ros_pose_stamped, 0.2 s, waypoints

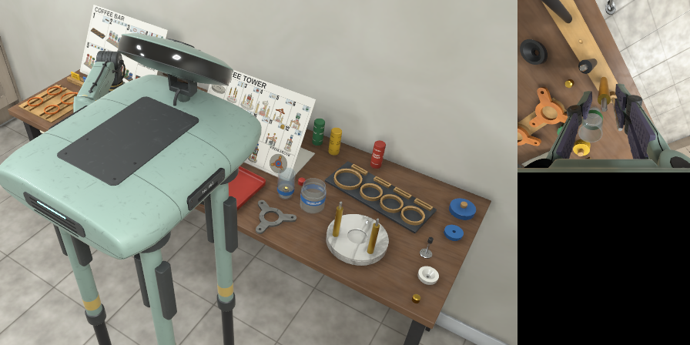R 408 541 129, 0 0 -100, -87 50 0, 38. Base. Camera -608 -697 1253, 63 40 -66, 55 -83 2
pose: {position: {x: 0.4082, y: 0.5409, z: 0.1294}, orientation: {x: 0.502, y: -0.865, z: 0.000, w: 0.002}}
gripper: {position: 0.0382}
base: {forward: 0.0000, left: 0.0000, turn_left: 0.000}

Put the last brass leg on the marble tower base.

pose: {position: {x: 0.4082, y: 0.5409, z: 0.1174}, orientation: {x: 0.502, y: -0.865, z: 0.000, w: 0.001}}
gripper: {position: 0.0122}
